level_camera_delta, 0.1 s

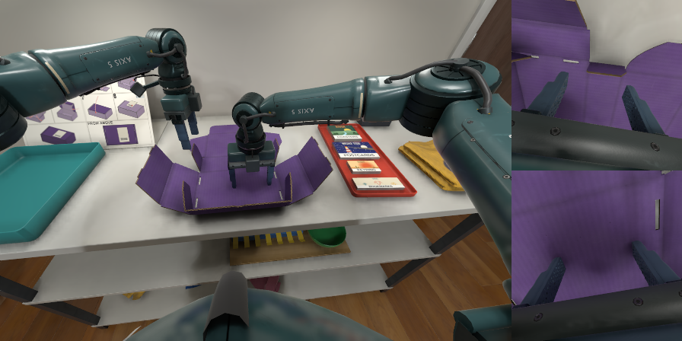R -12 378 374, 0 100 1, 99 0 11, 88. L -179 278 446, 2 100 -5, 0 5 100, 71. Base. Head -6 42. Camera 1192, 0 67 74, 100 0 0

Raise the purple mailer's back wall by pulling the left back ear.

R502519499499500498501 L500525505499488503539 B500500500
